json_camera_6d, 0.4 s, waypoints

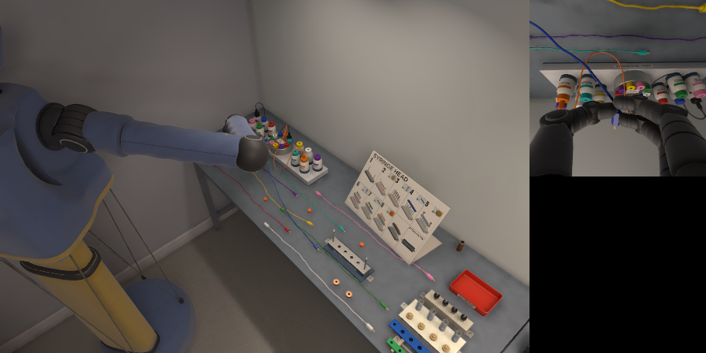R -2 -169 1888, 58 14 80, -60 -59 54, 0, tips 0 -13 161, 15 3 158, -15 12 161. Base. Camera 1402, -10 -71 -70
{"arm": {"position": [-0.002, -0.169, 1.888], "rotation": [-0.549, 0.796, 0.255, -0.603, -0.588, 0.538], "gripper": 0.000, "thumb": [0.000, -0.013, 0.161], "index": [0.015, 0.003, 0.158], "middle": [-0.015, 0.012, 0.161]}, "base": [0.000, 0.000, 0.000]}

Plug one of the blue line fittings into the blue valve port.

{"arm": {"position": [0.009, -0.208, 1.903], "rotation": [-0.659, 0.519, 0.545, -0.395, -0.855, 0.336], "gripper": 0.000, "thumb": [0.000, 0.011, 0.142], "index": [0.015, -0.010, 0.149], "middle": [-0.015, -0.010, 0.149]}, "base": [0.000, 0.000, 0.000]}
